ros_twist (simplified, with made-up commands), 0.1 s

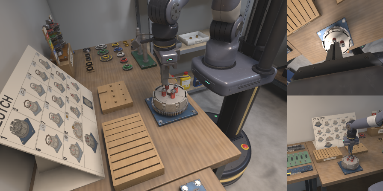R 439 183 1014, 1 0 -100, -15 -99 0, 4. Base. Camera 635 631 1344, -20 -75 -63, -95 31 -8

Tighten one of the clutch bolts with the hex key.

twist: {linear: {x: -0.002, y: 0.000, z: -0.010}, angular: {x: -0.02, y: -0.03, z: 2.22}}
gripper: {position: 0.000}
cmd_vel: {linear: {x: 0.000, y: 0.000}, angular: {z: 0.00}}
